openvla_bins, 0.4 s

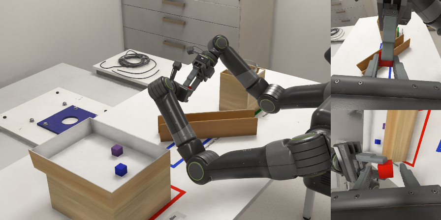R 84 -80 1744, -56 79 -24, 19 41 89, 59. L 73 -73 1732, 43 -2 90, 81 45 -37, 29. Camera 1111, -2 -88 -48

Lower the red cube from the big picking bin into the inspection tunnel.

127 128 128 128 128 128 44 128 128 128 128 128 128 44
